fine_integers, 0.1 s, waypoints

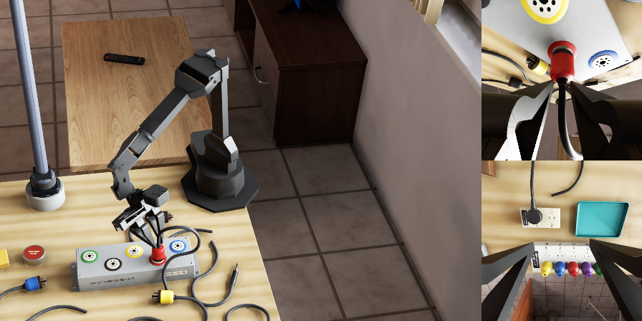R 396 -470 981, 0 0 -100, 1 100 0, 66. L 329 237 890, 48 34 -81, -58 81 0, 20. Camera 1593 -9 2239, -72 25 -65, 29 96 5
39644,-47002,98055,152,31391,-26,6600,32871,23693,88982,-7703,24058,2480,1956

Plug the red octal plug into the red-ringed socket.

39608,-47009,98070,132,31400,-72,6600,33029,23455,88951,-7703,24058,2480,1475
